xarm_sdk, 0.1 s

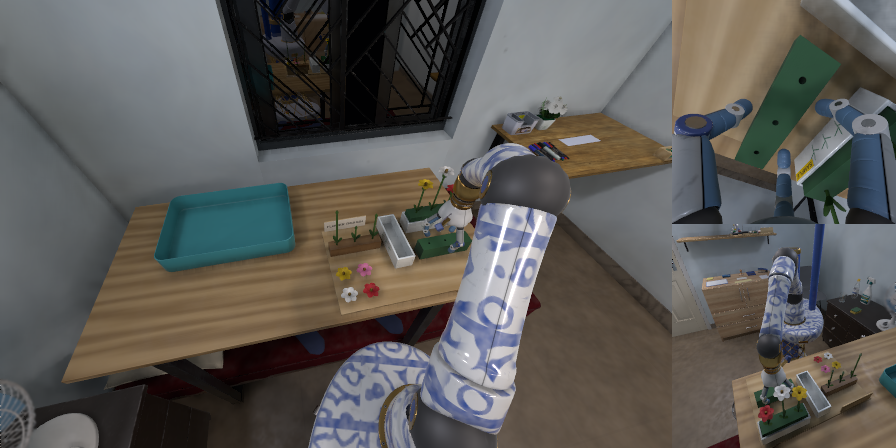R 565 -140 68, 0 1 -100, 95 30 0, 80, tips 0 -48 147, 42 24 147, -42 24 147. Base. Camera 19 158 717, 66 6 -75, 9 -100 0
arm.set_servo_cartesian([564.9, -140.4, 68.0, 179.9, -0.3, 107.3])
arm.set_gripper_position(481)
arm.move_thumb(0.0, -48.4, 147.0)
arm.move_index(41.6, 24.0, 146.9)
arm.move_middle(-41.6, 24.0, 146.6)
base.move(0.0, 0.0, 0.0)

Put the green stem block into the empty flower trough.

arm.set_servo_cartesian([565.1, -140.4, 63.7, 179.8, -0.2, 107.3])
arm.set_gripper_position(483)
arm.move_thumb(0.0, -48.9, 147.0)
arm.move_index(41.5, 23.8, 146.3)
arm.move_middle(-41.6, 23.8, 146.2)
base.move(0.0, 0.1, 0.0)
